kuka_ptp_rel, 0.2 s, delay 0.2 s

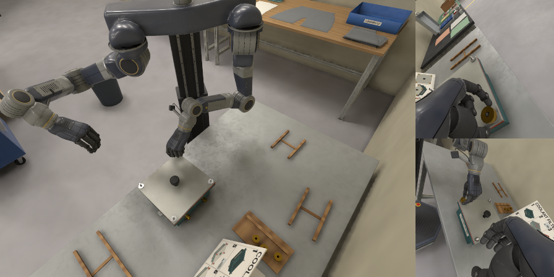R joints 107 70 -69 95 110 -109 -80, 267 -435 322, 0 -1 -100, 26 97 -1, 40, tips 15 19 124, 21 74 126, 4 74 125, -13 75 122, -28 76 109. L joints -19 2 -49 107 -8 -72 15, 240 -135 126, 0 0 -100, -60 80 0, 14, tips 4 -28 124, 26 -69 125, 7 -45 70, -10 -42 63, -22 -41 56. Torso joints 752. Base. Camera 855 -88 916, -64 10 -76, 22 97 -5

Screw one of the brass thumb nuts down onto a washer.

R: GRIP(39.8)
L: GRIP(5.2)
L: SET_thumb({thumb_x 0.2, thumb_y -10.2, thumb_z -1.5})
L: SET_index({index_x 1.6, index_y 10.3, index_z -1.5})
